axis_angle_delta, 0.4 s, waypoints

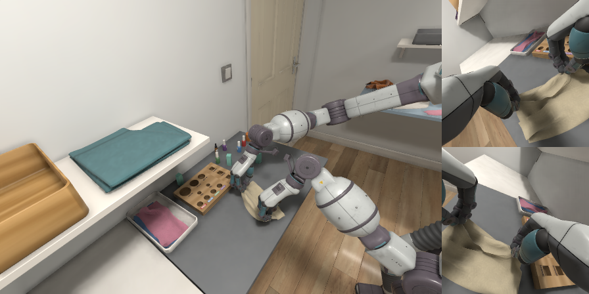R 778 -53 58, -3 7 -100, 71 71 2, 0, tips 21 54 151, 29 68 154, 6 67 153. L 653 63 60, 7 -4 -100, -76 -65 -3, 0, tips 21 -54 150, 30 -67 153, 6 -69 153. Base. Camera 631 606 755, 28 -78 -57, -96 -27 -9

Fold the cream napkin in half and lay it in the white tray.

right position: 0.9 1.2 3.8; rotation: 0.75 -0.66 0.00 5.6; thumb: 0.1 0.8 -0.3; index: 0.0 -0.8 -0.3; middle: 0.0 -0.2 -0.1
left position: 0.2 0.3 3.8; rotation: 0.69 -0.72 0.05 5.5; gripper: 0.0; thumb: 0.2 -0.7 -0.2; index: 0.0 0.6 -0.2; middle: 0.0 0.1 0.0
base: 0.0 0.0 0.0
